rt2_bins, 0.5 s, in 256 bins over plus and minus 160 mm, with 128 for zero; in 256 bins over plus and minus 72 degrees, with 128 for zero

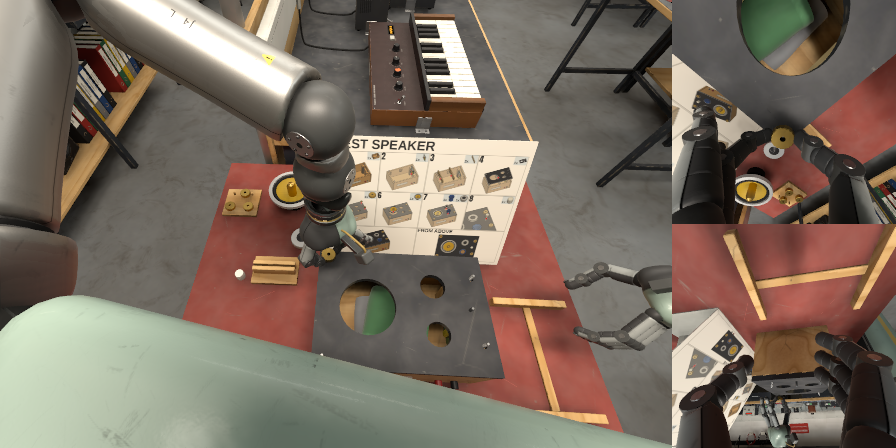R 363 -370 963, -6 57 -82, -99 -11 0, 70, tips 0 -45 145, 23 44 147, 0 43 147, -23 43 147. L 360 86 968, 0 0 -100, -78 62 0, 20, tips 0 19 144, 23 -85 143, 0 -19 146, -23 -77 145. Base. Camera 121 14 1474, 52 12 -85, 23 -97 0

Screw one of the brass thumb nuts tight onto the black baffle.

0 128 128 128 128 128 128 112 128 128 128 128 128 128 128 128 128 128 128 128 128 128 126 128 128 128 244 128 128 128 128 128 128 128 128 128 128 128 128 128 128 128
